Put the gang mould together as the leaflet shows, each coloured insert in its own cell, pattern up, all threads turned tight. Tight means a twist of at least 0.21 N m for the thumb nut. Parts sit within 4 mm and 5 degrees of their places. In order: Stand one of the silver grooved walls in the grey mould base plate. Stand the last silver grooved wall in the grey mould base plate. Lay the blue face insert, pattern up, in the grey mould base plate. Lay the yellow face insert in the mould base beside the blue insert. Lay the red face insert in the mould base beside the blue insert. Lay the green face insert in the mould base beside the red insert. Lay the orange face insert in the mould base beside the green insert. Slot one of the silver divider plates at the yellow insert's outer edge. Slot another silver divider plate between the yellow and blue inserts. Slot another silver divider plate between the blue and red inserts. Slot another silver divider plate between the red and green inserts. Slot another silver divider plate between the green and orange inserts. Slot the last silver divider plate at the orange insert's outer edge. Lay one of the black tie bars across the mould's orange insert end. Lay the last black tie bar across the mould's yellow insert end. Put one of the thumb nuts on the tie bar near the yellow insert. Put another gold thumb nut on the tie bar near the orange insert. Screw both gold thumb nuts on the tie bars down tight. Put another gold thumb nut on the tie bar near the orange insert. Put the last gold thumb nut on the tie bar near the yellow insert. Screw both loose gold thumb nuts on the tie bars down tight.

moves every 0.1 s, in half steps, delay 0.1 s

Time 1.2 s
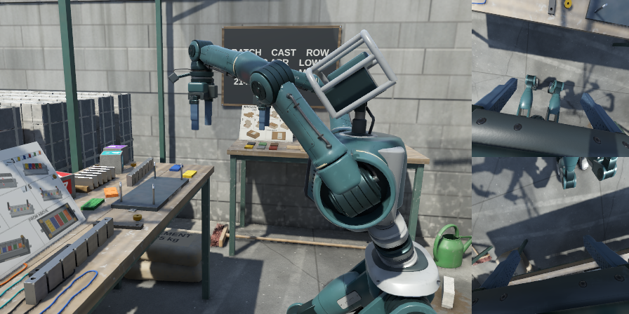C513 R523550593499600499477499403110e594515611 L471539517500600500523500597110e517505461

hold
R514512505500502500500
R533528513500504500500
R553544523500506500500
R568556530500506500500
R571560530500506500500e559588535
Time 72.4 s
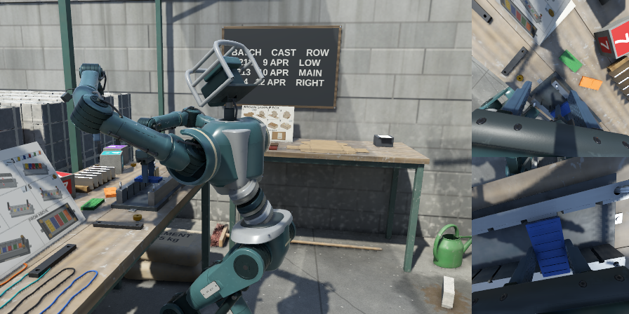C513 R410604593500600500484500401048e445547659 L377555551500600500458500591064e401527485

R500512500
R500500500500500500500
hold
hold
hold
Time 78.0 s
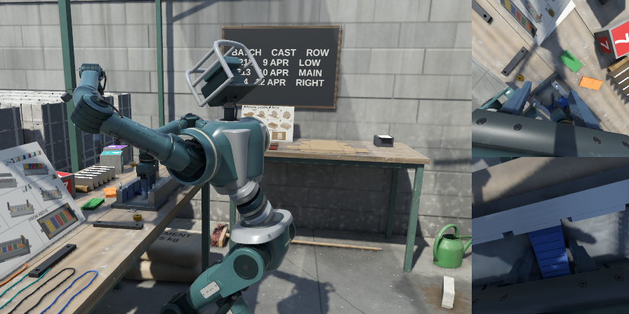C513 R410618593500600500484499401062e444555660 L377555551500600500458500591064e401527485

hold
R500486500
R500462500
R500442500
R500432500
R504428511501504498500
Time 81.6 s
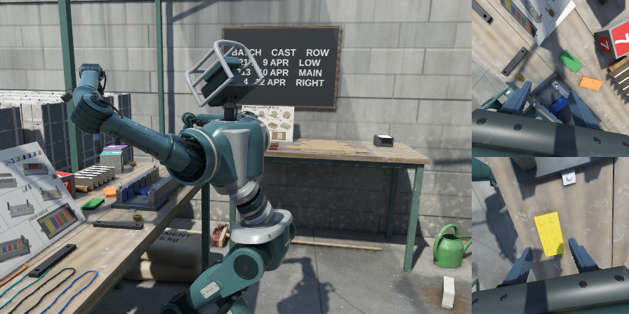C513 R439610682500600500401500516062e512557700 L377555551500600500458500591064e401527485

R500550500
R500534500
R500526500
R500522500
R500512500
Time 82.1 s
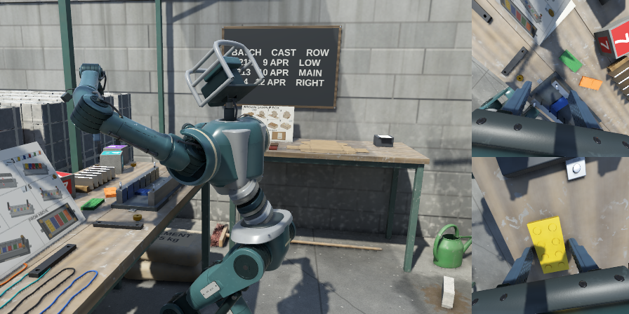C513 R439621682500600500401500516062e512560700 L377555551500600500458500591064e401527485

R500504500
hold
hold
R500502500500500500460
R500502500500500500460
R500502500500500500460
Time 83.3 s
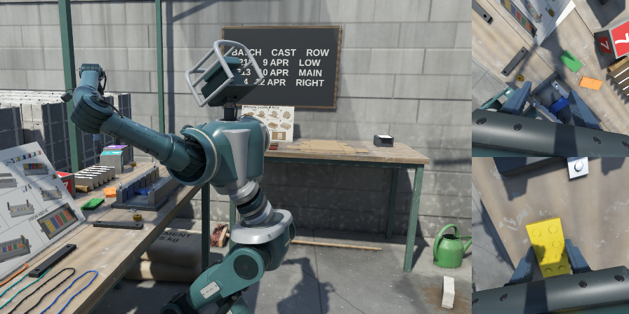C513 R439621682500600500401500516048e512559700 L377555551500600500458500591064e401527485

R488410496
R479402491
R468402485500502497500
R461408482
R453414479500502500500e445454486
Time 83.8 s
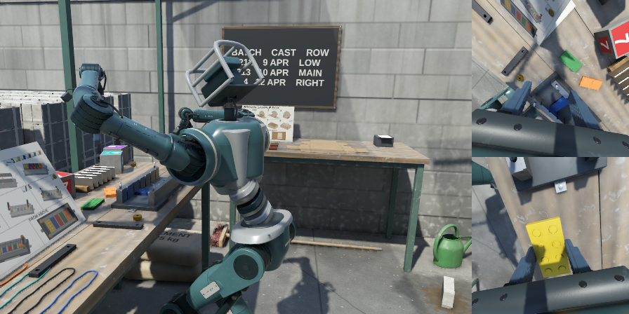C513 R435598680500600500401500517048e507552699 L378555551500600500458500591064e401527485

R454426477499504502500
R462444481
R473468489
R488488496
R498498499
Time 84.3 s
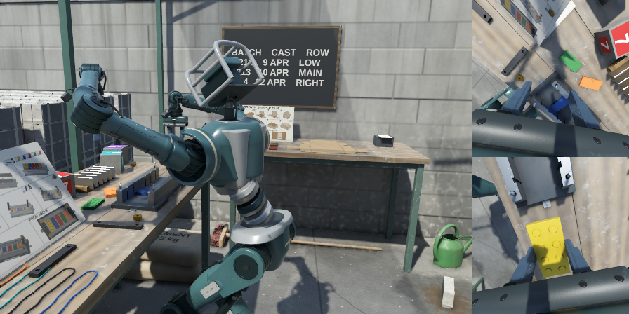C513 R424580675500600500402500519048e494543695 L377555551500600500458500591064e401527485

hold
hold
B500499502
B499498506
B497495513
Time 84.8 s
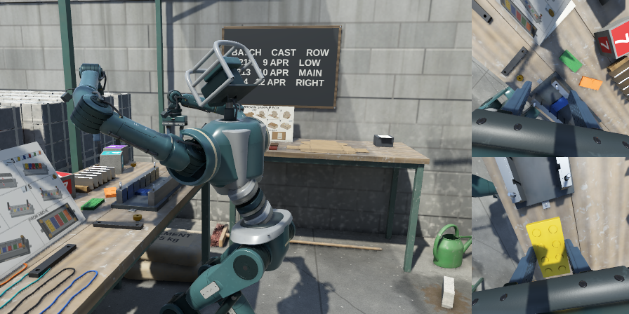C513 R424580675500600500402500519048e494543695 L378555551500600500458500591064e401527485

B495492520
B494489527
B493487533
B492485539
B491483545
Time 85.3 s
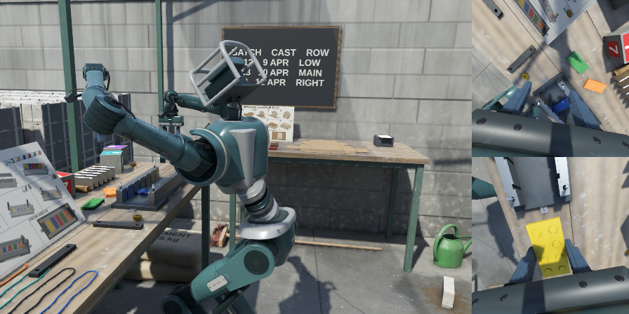C513 R419580671500600500401500510048e487543698 L384555544500600500450500587064e413527480

B489480550
B488478556
B488475561
B487474565
B486473569
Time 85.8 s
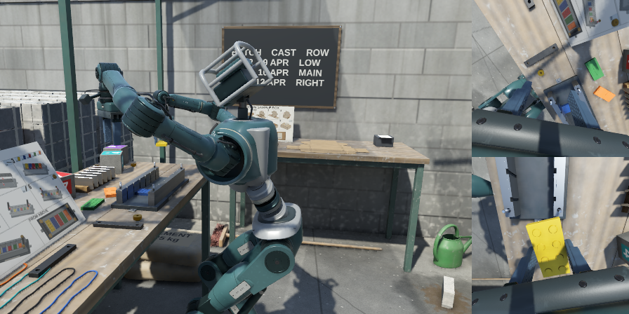C513 R410580662500600500400500490048e471543701 L400555530500600500434500575064e442527473

B486471574
R500498500502500501500 B485469576
B484468579
B484468581
B485468582
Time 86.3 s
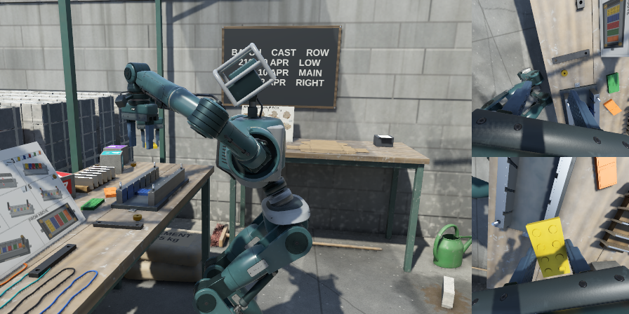C513 R400580645500600501407500463048e448543700 L428555516500600500415500553064e483527473

B484467583
B484467583
R500500500 B484466584
B484467582
B484468581
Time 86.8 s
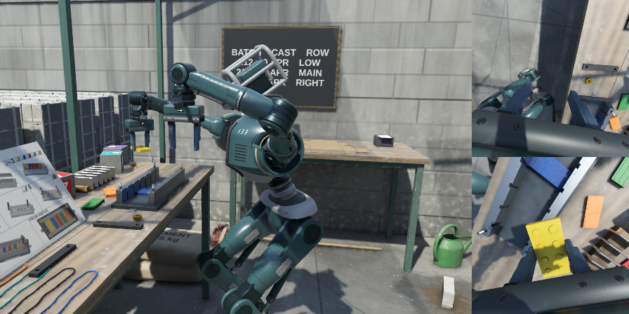C513 R394580624500600500424500436048e423543691 L462555510500600500403500524064e528527487

B485469578
B485469577
B485470574
B486472570
B487474567
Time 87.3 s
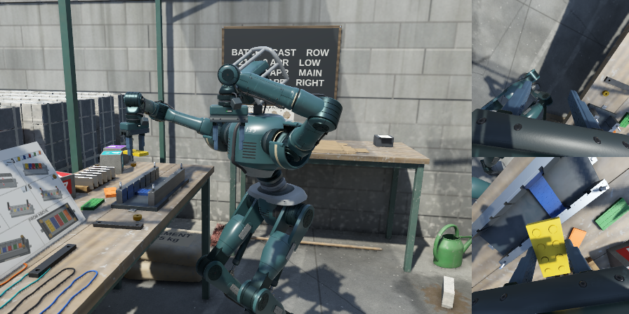C513 R396580604500600500446500416048e403543677 L494555515500600500400500495064e564527512

B488476562
B488477557
B489480551
B491482546
B492484540
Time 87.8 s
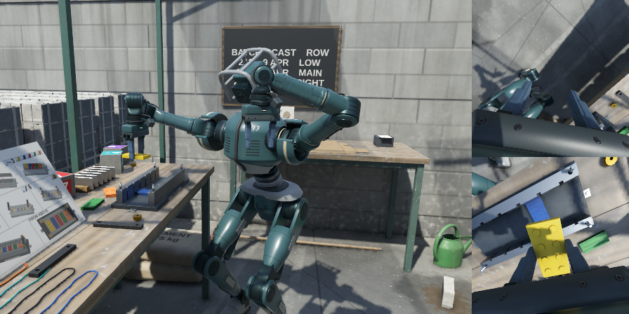C513 R401580589500600500467500406048e391543662 L517555525500600500404500472064e586527539

B493487534
B494490528
B495492521
B497494514
B498497507
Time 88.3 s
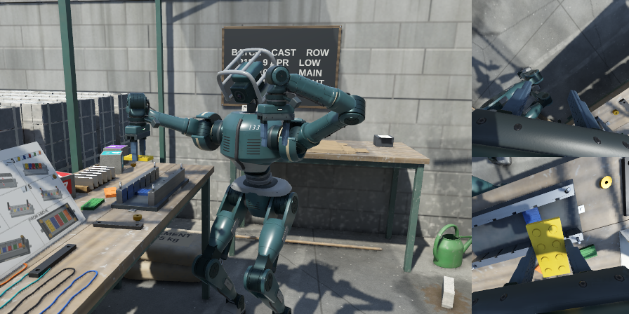C513 R405580582499600500479500402048e387543653 L528555533500600500408500460064e595527555

hold
hold
hold
hold
R506522489500496500500
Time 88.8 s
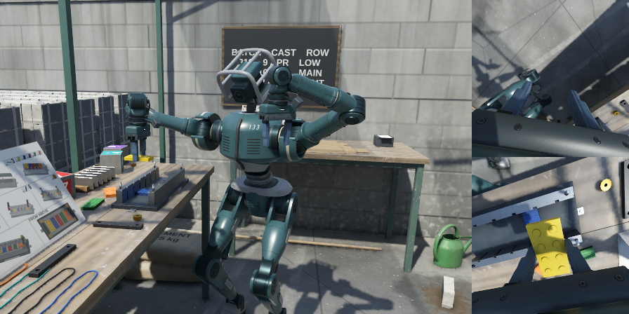C513 R405580581500600500480500402048e386543652 L529555533500600500409500459064e595527556

R513550480500494500500
R513574480500494500500
R511584483500496500500
R505576491
R502556497500498500500
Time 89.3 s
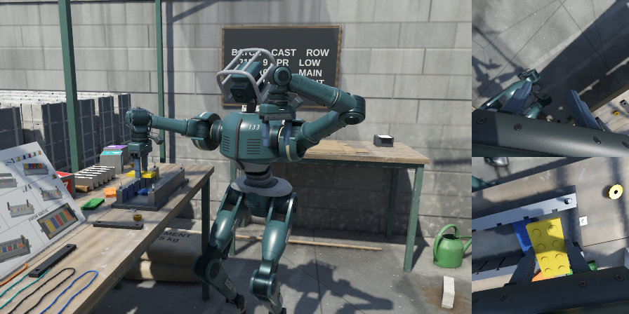C513 R408599577500600501484500401048e385550648 L529555533500600500409500459064e595527556

R500528500
R500508500
hold
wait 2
R502502501498500499500
R502508501
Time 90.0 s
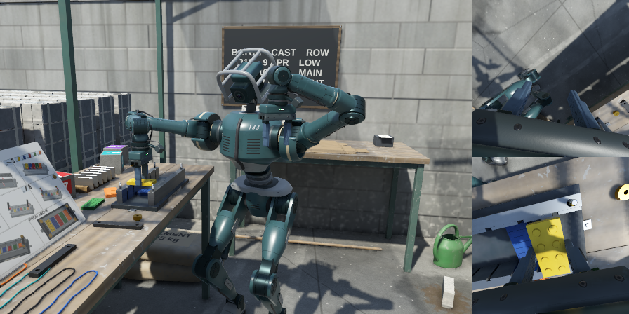C513 R408603577500600500485500401048e385551648 L529555534500600500409500459064e595527556

R500510503
R500510500
R500510500
R500512500
R500512500
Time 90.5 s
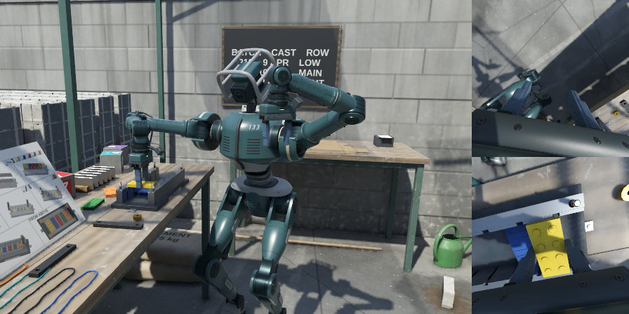C513 R409605577500600500485500401048e385553649 L529555534500600500409500459064e595527556

R500500500
hold
R500498500
hold
hold
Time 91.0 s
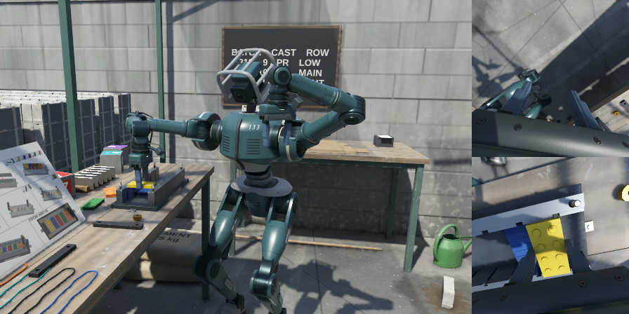C513 R409605577500600500485500401048e385553649 L529555534500600500409500459064e595528556

hold
R500502500
hold
R499502502
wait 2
R500496500
R500490500
R500490500
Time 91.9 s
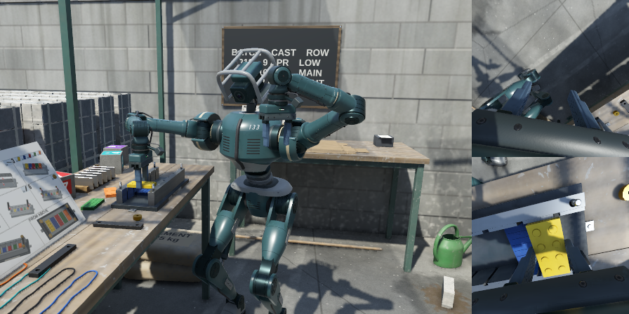C513 R408605577500600500485500401048e385553649 L529555534500600500409500459064e595527556

R500494500
hold
hold
R500500500
R500504500499502502500
R500510500500502503500
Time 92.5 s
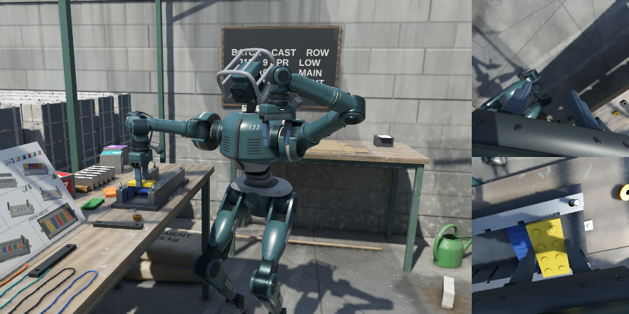C513 R408604577500600500484500401048e385552649 L529555534500600500409500459064e595527556

R498512499
R498512499
R500510500
R502510501
R500510500
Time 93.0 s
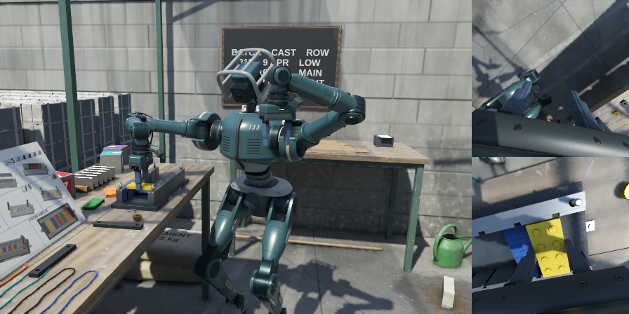C513 R408607577499600500484500401048e385553649 L529555534500600500409500459064e595527556

R500510500
R500510500
R500512500
R500512500
R500510500
